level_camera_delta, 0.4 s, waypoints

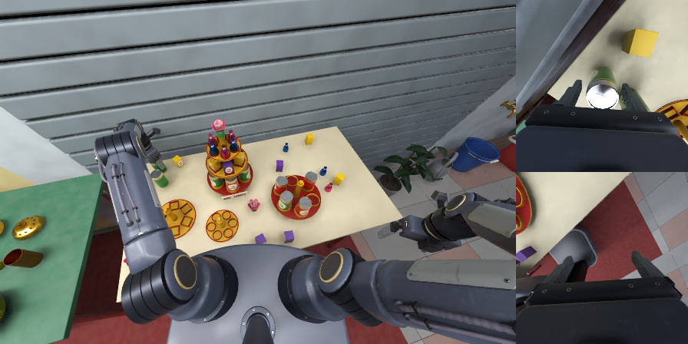R 439 574 133, 0 100 0, 95 0 -33, 110. L -505 729 542, -1 100 0, 82 0 -57, 74. Base. Head 0 56. Camera 794, 0 83 56, 100 0 0

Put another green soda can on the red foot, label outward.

R500500500500500500500 L500499500500500500473 B500500500 E500500
